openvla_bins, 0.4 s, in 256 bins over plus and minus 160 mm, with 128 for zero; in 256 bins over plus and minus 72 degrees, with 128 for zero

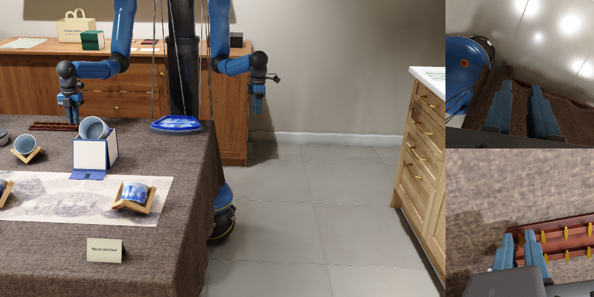R -639 -119 1872, 0 91 42, -100 -3 6, 15. L 151 -170 1919, 0 91 42, 13 42 -90, 22. Base. Camera 1515, 0 -91 -42

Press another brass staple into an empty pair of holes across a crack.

128 130 129 128 128 128 42 128 128 128 128 128 128 60 128 128 128
